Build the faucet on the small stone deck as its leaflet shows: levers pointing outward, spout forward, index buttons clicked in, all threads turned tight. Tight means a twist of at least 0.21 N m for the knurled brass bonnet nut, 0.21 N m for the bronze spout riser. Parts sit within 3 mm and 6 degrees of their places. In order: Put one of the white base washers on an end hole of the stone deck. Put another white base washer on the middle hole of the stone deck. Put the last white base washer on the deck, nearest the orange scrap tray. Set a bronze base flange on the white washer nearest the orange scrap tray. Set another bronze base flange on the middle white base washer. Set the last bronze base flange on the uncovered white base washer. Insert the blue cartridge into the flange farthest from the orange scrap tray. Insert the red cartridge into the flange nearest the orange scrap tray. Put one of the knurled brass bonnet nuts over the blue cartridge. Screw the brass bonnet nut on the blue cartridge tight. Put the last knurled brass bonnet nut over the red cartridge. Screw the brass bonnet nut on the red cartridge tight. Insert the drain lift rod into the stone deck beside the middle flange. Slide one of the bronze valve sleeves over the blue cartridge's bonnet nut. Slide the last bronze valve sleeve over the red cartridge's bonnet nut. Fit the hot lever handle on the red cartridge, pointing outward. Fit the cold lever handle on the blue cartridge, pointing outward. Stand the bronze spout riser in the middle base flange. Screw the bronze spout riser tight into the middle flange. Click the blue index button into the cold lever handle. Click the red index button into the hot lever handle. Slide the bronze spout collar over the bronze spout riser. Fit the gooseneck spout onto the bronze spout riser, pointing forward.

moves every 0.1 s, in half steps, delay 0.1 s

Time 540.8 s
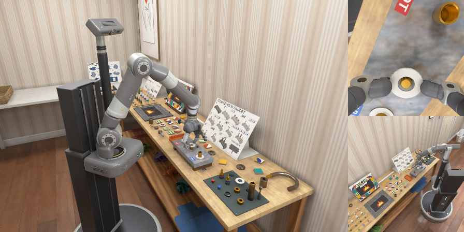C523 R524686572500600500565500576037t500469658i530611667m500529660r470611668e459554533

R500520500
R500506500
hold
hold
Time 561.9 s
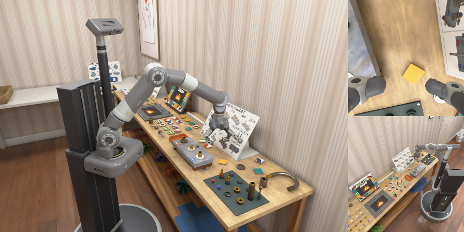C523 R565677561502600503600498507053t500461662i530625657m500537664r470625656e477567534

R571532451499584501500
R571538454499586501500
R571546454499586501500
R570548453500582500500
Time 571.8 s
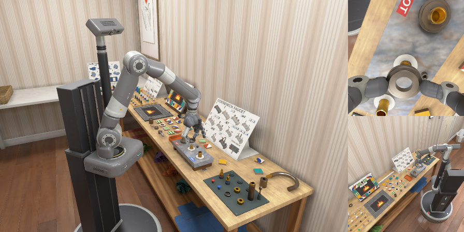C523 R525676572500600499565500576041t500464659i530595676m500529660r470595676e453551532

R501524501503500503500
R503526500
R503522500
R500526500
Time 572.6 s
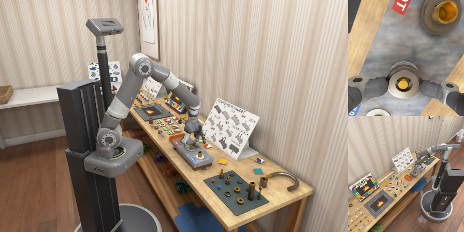C523 R525687572499600501565500576041t500464659i530595676m500529660r470595676e460555533

hold
hold
hold
R500500500t500506498m500491497
Rt500501500m500499500
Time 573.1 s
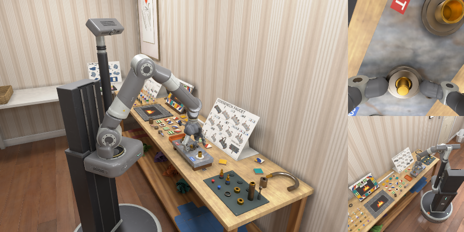C523 R525690572499600501565500576041t500464659i530595676m500528660r470595676e461556534

Rt500499501m500502500
Rt500497505m500503500
Rt500496506m500505500
Rt500496507
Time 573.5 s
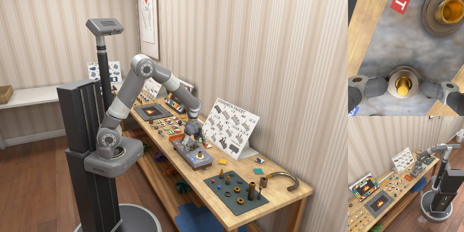C523 R525689572499600501565500576043t500463660i530595676m500529660r470595676e461556534

Rt500497504
Rt500499502
Rt500497502
R499502499t500499499
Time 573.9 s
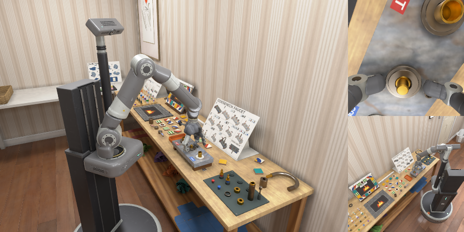C523 R525689573499600501565500576050t500460666i530595676m500533660r470595676e461556534

Rt500499498
Rt500501496
Rt500500497
Rt500500499i500507497m500503503r500507497
Rt500501499i500516491m500504504r500517491
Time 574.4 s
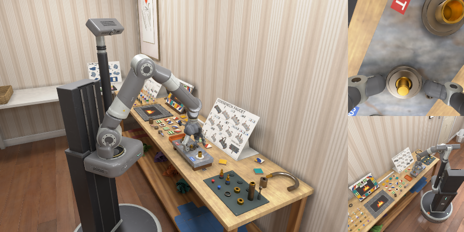C523 R525690572499600501565500576050t500460663i530595676m500533660r470595676e461556534

Rt500501499i500517490r500517490
Ri500516490r500516490
Ri500514490r500513490
R500490500i500512491r500511491
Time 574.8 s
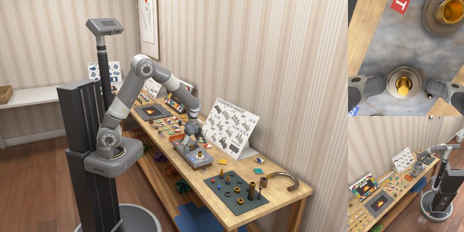C523 R525690572499600501565500576053t500461662i530612667m500537664r470612667e461556533

R500470500r500508493
R500450500
R500438500i500502498
R500440500
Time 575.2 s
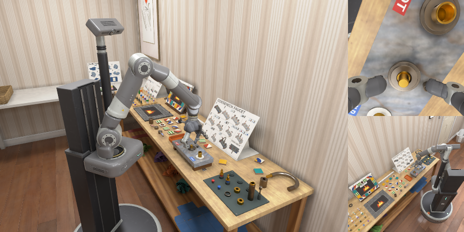C523 R525683572499600501565500576053t500461662i530624658m500537664r470624658e458554533

R500452500
R500470500
R500488500
hold
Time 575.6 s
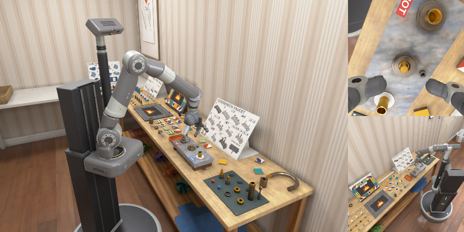C523 R525673572499600501565500576053t500461661i530625657m500537664r470624657e452551531

hold
hold
B500500494
B500500483
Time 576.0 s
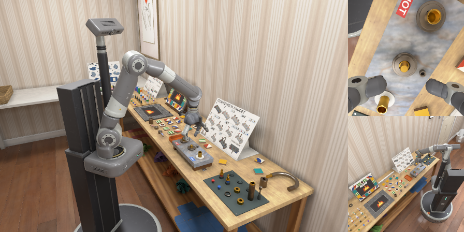C523 R525673572499600501565500576053t500461661i530625657m500537664r470624657e452551531

B500500470
R501500496 B500500458
B500500449
B500500441
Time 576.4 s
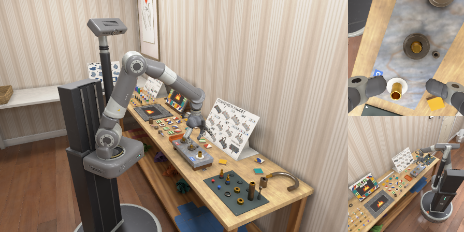C523 R529673559499600501573500569053t500461661i530625657m500537664r470624657e452551527

B500500434
B500500428
R500498497500502500500 B500500426
B500500424
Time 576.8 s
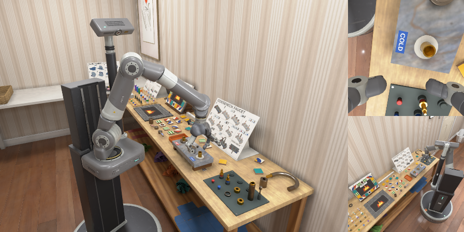C523 R532673532499600501585500552053t500461661i530625657m500537664r470624657e451551517

R500500500 B500500425
B500500429
B500500434
B500500441
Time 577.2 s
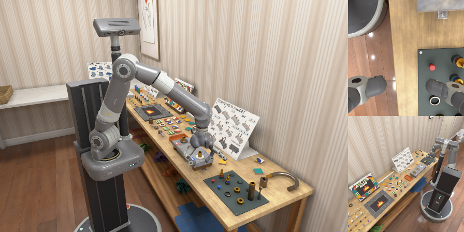C523 R530673502499600501595500531053t500461661i530625657m500537664r470624657e447551505

B500500449
B500500459
R500500503 B500500470
B500500482
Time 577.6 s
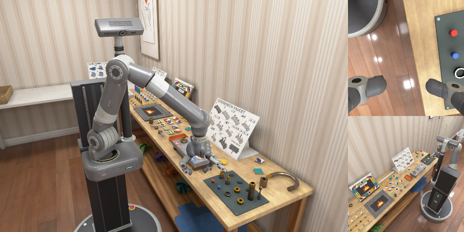C523 R524673483500600501599500517053t500461661i530625657m500537664r470624657e443551498

B500500493
R500498503500498500500 B497500499
B493500501
B488500501
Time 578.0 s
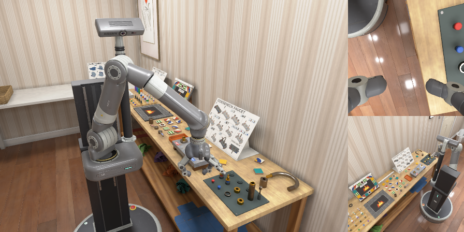C523 R523673482500600502599500515053t500461661i530625657m500537664r470624657e441551497

R500500500 B483500501
B479500500
B474500500
B470500500
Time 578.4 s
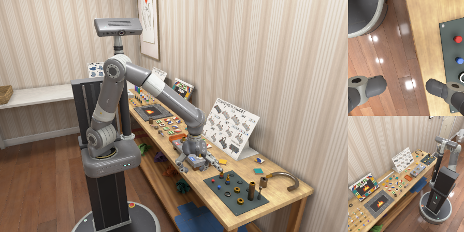C523 R520673489500600502599500515053t500461661i530625657m500537664r470624657e439551504

B465500501
B461500501
B457500500
B454500500
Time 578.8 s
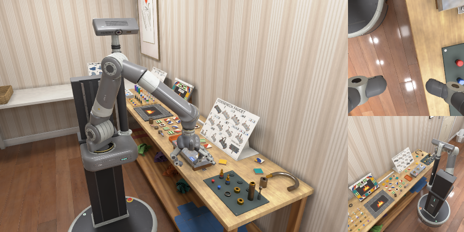C523 R513673504500600502599500516053t500461661i530625657m500537664r470624657e432551518

B450500501
B447500501
B444500501
B441500500
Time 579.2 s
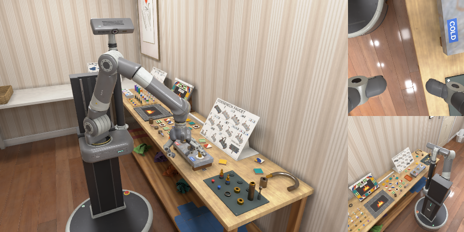C523 R504673525500600502599500516053t500461661i530625657m500537664r470624657e423551538

B437500500
B435500501
B433500501
B432500501
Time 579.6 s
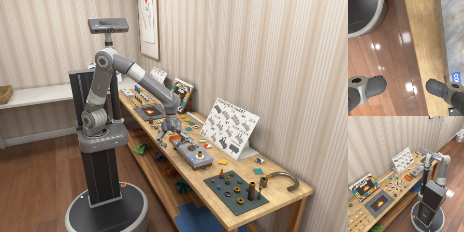C523 R492673551500600501599500516053t500461661i530625657m500537664r470624657e412551563

B430500501
B429500501
B428500501
B427500501
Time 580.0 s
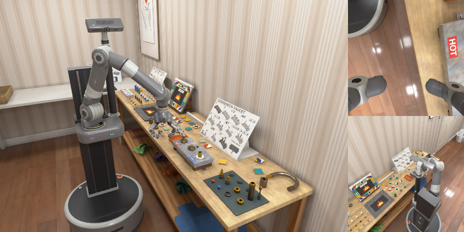C523 R479673580500600501599500516053t500461661i530625657m500537664r470624657e399551591

B426500501
B426500500
B427500500
B428500501
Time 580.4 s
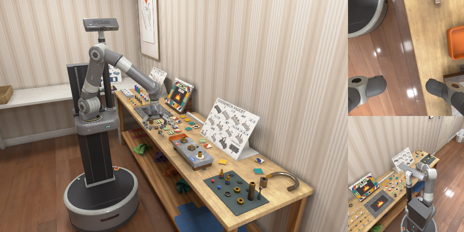C523 R465673610500600501599500516053t500461661i530625657m500537664r470624657e385551621

B429500501
B430500501
B431500501
B432500501
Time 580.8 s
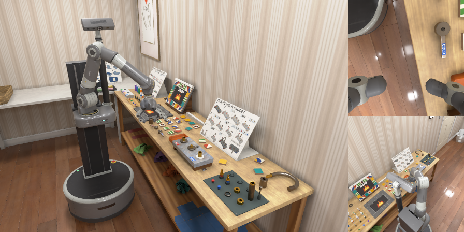C523 R452673639500600501599500517053t500461661i530625657m500537664r470624657e372551650

B434500501
B437500501
B440500500
B443500500
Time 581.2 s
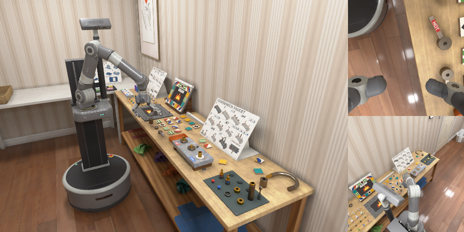C523 R440673665500600501599500517053t500461661i530625657m500537664r470624657e359551677

B446500501
B449500501
B453500500
B457500500
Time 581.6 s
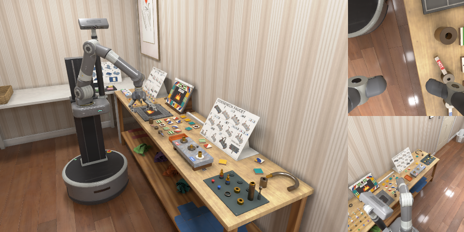C523 R430673687500600501599500517053t500461661i530625657m500537664r470624657e349551699

B461500500
B464500501
B468500501
B473500500
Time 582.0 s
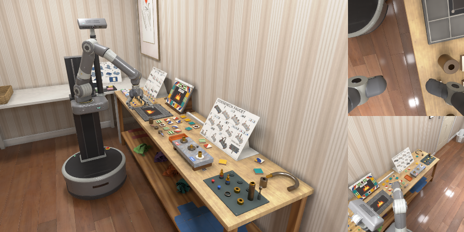C523 R423673702500600501599500517053t500461661i530625657m500537664r470624657e341551715

B478500500
B483500500
B487500500
B491500500
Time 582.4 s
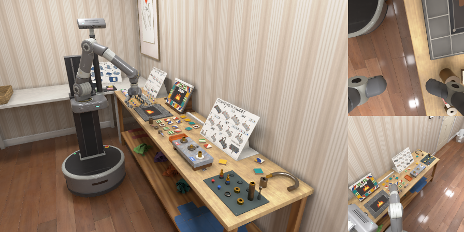C523 R419673711500600501599500517053t500461661i530625657m500537664r470624657e337551724

hold
B500500503
B501500509
B500500517
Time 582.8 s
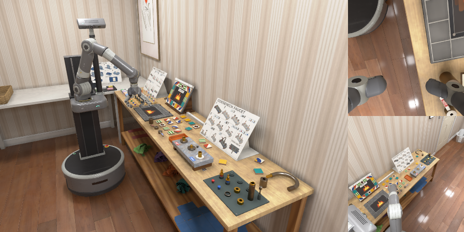C523 R419673713500600501598500518053t500461661i530625657m500537664r470624657e336551727

B500500525
B500500533
R501500501 B500500540
B500500547
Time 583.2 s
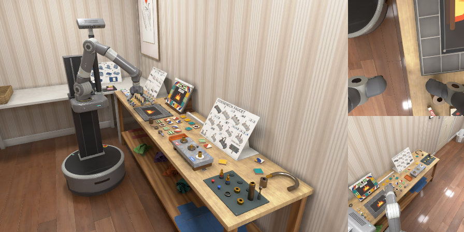C523 R422673723499600502597500526053t500461661i530625657m500537664r470624657e338551730

B500500553
B500500558
R499500501 B500500563
B500500568
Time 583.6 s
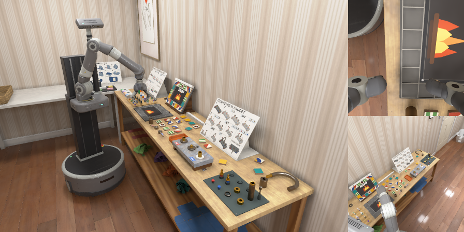C523 R426673746499600501591500542053t500461661i530625657m500537664r470624657e342551737

B500500572
B500500576
B500500578
B500500580
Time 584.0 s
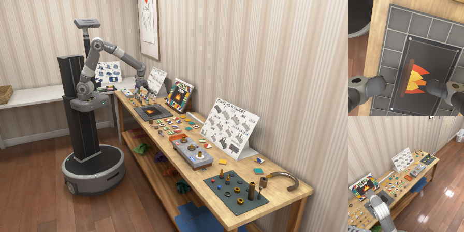C523 R425673776499600501579500561053t500461661i530625657m500537664r470624657e346551748

B500500581
B500500582
B500500581
B500500580
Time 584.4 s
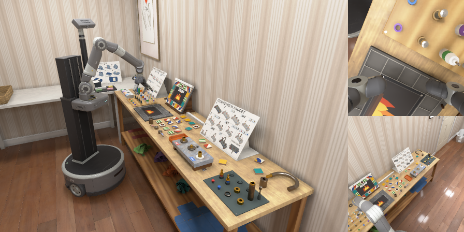C523 R416673808499600501561500579053t500461661i530625657m500537664r470624657e346551761

B500500578
B500500575
B500500571
B500500567
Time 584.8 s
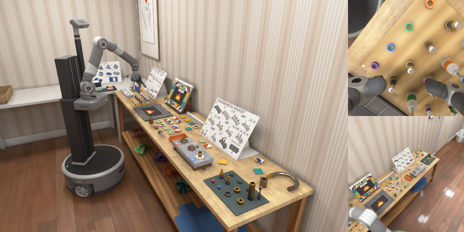C523 R401673835499600500541500591053t500461661i530625657m500537664r470624657e344551773

B500500563
B500500558
B500500552
B500500545
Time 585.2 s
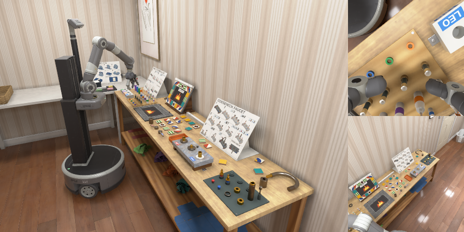C523 R384673854499600500523500597053t500461661i530625657m500537664r470624657e340551783

B500500538
R501500499 B500500531
B500500524
B500500516
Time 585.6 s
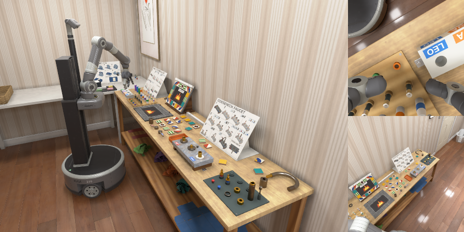C523 R373673863499600500512500599053t500461661i530625657m500537664r470624657e336551788

R501498499 B500500509
B504500503
R501500499 B516500500
B528500499
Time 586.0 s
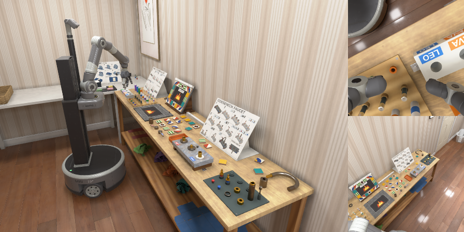C523 R372672865499600500509500600053t500461661i530625657m500537664r470624657e336551789

B532500499
B525500499
hold
hold
